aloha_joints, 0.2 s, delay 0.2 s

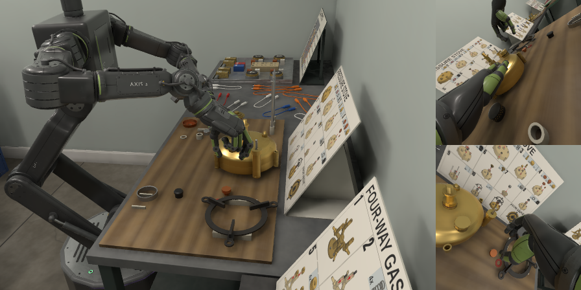R joints 101 78 -108 99 68 -51 39, 507 -446 129, 0 1 -100, 99 -16 0, 43, tips 15 18 124, 23 75 126, 7 76 125, -10 40 66, -22 39 60. L joints 64 13 -90 87 37 -26 31, 475 -170 34, 19 -35 -92, -41 82 -40, 28, tips 55 -104 74, 27 -144 97, 4 -151 105, -17 -144 98, -40 -123 85. Torso joints 377. Base. Camera 492 -1297 601, -2 89 -46, 100 -1 -5
[1.111, 0.222, -1.570, 1.523, 0.653, -0.450, 0.533, 0.30, 0.055, -0.104, 0.074, 0.027, -0.144, 0.097, 0.004, -0.151, 0.105, -0.017, -0.144, 0.098, -0.040, -0.123, 0.085, 1.765, 1.368, -1.892, 1.736, 1.194, -0.894, 0.688, 0.44, 0.015, 0.018, 0.124, 0.023, 0.075, 0.126, 0.007, 0.076, 0.125, -0.010, 0.040, 0.066, -0.022, 0.039, 0.060, 0.377, 0.000, 0.000, 0.000]

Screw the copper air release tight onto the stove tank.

[1.127, 0.213, -1.588, 1.511, 0.684, -0.460, 0.526, 0.28, 0.055, -0.104, 0.074, 0.027, -0.144, 0.097, 0.005, -0.147, 0.108, -0.018, -0.144, 0.098, -0.040, -0.123, 0.085, 1.642, 1.408, -1.930, 1.684, 1.258, -0.678, 0.481, 0.44, 0.015, 0.018, 0.124, 0.023, 0.075, 0.126, 0.007, 0.076, 0.125, -0.010, 0.040, 0.066, -0.021, 0.039, 0.060, 0.377, 0.000, 0.000, 0.000]
